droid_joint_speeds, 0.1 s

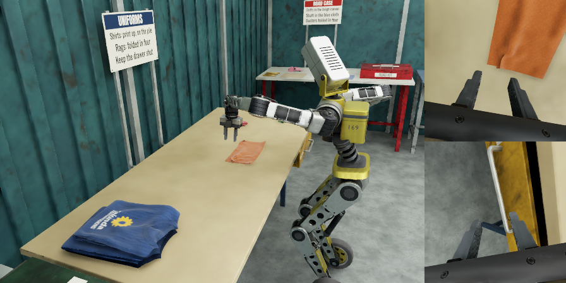R joints 88 147 -125 109 128 -40 -163, 118 -512 779, 60 18 -78, 79 0 61, 44. L joints 110 25 -112 79 107 -78 -40, 534 133 951, 8 0 -100, -100 -1 -8, 42. Torso joints 355. Base. Camera -102 1711 1620, 40 -84 -37, -91 -41 -5

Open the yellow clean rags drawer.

[0.01, 0.00, 0.00, 0.00, -0.01, -0.01, 0.00, 0.60, 0.00, 0.00, 0.00, 0.00, 0.00, 0.00, 0.00, 0.62, 0.000, 0.000, 0.000, 0.00]
